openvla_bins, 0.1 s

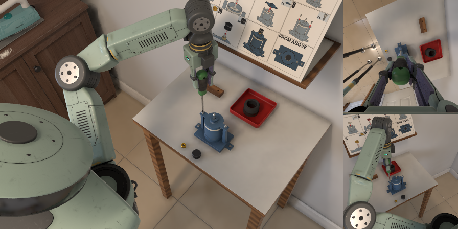R 92 -104 1033, 10 57 81, 87 -44 21, 31. Base. Camera 1064, -10 -58 -81

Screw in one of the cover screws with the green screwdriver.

128 128 129 128 128 128 0 128 128 128
